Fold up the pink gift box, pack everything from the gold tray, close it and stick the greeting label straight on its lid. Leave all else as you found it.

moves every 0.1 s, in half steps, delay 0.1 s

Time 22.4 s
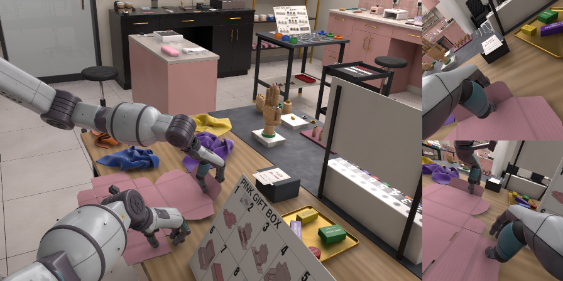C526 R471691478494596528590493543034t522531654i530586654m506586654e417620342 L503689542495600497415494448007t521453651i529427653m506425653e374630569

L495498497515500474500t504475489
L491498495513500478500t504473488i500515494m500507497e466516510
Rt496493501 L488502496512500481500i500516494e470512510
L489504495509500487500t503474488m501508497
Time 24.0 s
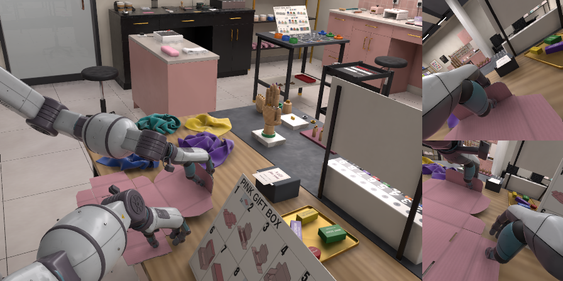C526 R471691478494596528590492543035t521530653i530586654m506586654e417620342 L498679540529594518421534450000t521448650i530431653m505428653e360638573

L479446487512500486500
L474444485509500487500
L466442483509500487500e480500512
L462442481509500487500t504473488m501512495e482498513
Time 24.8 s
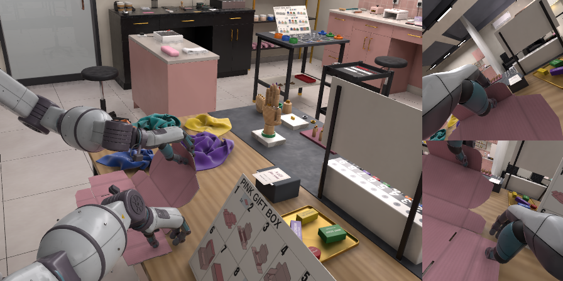C526 R471691478494596528590492543035t522530653i530586654m506586654e417620342 L482654532547583529429555456000t521448651i530431653m505429654e350639579

L429452459506500492500e475510501
L422466459506500492500e471514499
L419476457506498492500e468518493
L418484454505498494500e468522488
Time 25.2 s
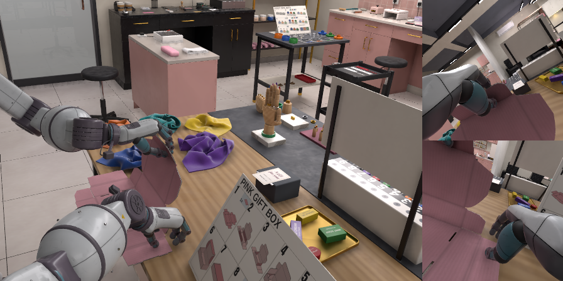C526 R471691478494596528590492543035t522530653i530586654m506586654e417620342 L466644523553578533434562458000t521448651i530432653m505429653e344641579

Rt496495501 L418486454505500494500e468520488
L412496453505504494500e459520493
L406506450505506494500e448518496
L405522452506504492500e445520490
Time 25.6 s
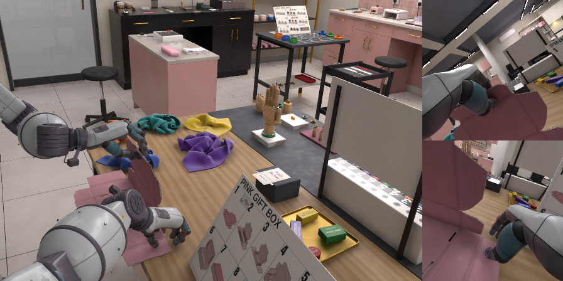C526 R471691478494596528590492543035t522530653i530586654m506586654e417620342 L447641513558574534437567462000t522448651i530432653m506430653e335646578

Rt496495501 L410534452507500490500e442524482
Rt496496501 L413550454508500488500e439526478
L420558455509500487500e441522479
L427568459509500487500e446520479
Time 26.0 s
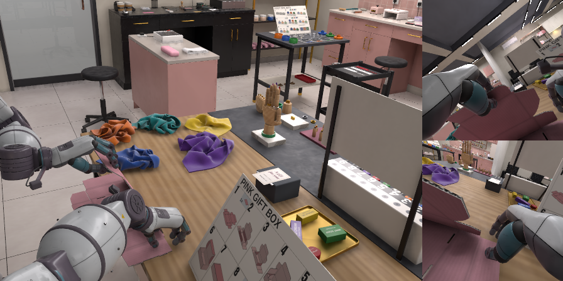C526 R471691478494596528590492543035t522530654i530586654m506586654e417620342 L427649503565566537443575466000t522449651i530432653m506431653e323650575

L435570465509500487500e453516478
L445576472509498487500e459514479
L453578478508498488500e468514479
L460580482507500490500e474512480
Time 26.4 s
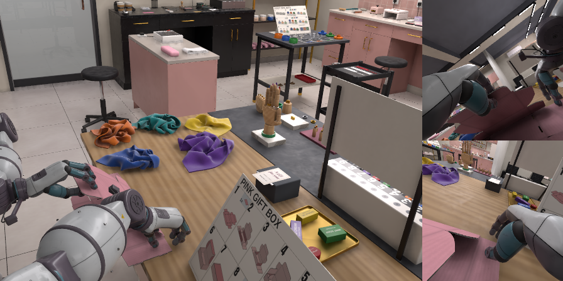C526 R471691478494596528590492543035t522530654i530586654m506586654e416620342 L413663496572555542453583472000t522449651i530432653m506431652e312654571

Rt495496500 L467582486506500492500e479512480
L475576492506498492500e475514474
L479570494506498492500e457518465
L486546497e463512475
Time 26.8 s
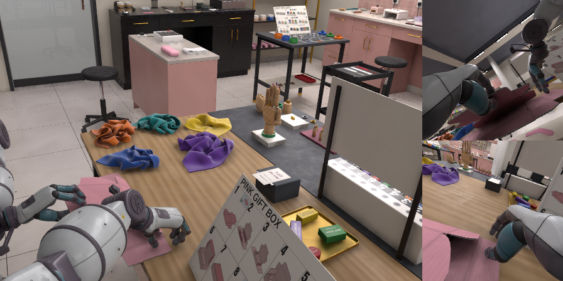C526 R471691478494596528590493543036t522529654i530586654m506586654e417620342 L407678492577546544460589476000t523450651i530432653m506431652e307657566

hold
L497504505
Rt493498499
Lt502470485i499518492m501509495
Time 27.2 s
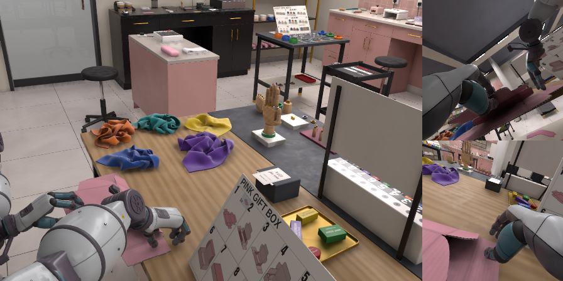C526 R471691478494596528590493543037t523528654i530586654m506586654e417620342 L406682491578545545462590477000t523450652i530432653m506431652e303658563

hold
Rt492499500
Rt492500500
L499498506
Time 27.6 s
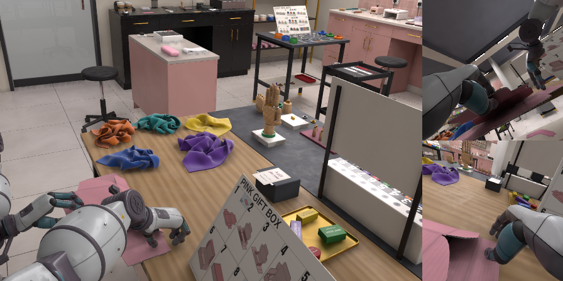C526 R470691478494596528590493543037t523528653i530586654m506586654e416620342 L406682491578545544461589477000t523449651i530432653m506431652e303658563

Rt492500500 L510480512496498507500
Rt492500500 L521460517495498511500
Rt491500500 L526448520494498512500
L531444522494498512500e512490520
